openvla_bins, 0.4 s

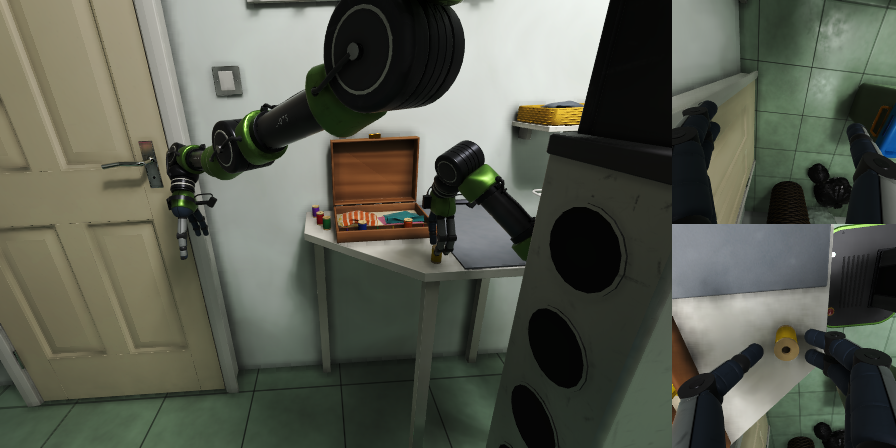R 260 52 812, 4 92 39, 6 38 -92, 42, tips 0 -30 146, 12 29 146, -12 29 147. L -408 51 906, 4 92 38, 7 38 -92, 126, tips 0 75 145, 12 -74 147, -12 -74 147. Base. Camera 1200, -4 -92 -39

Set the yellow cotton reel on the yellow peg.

128 131 129 127 128 127 85 128 128 128 128 128 128 128 128 128 128 128 128 128 128 128 255 128 128 128 128 128 128 128 128 128 128 128 128
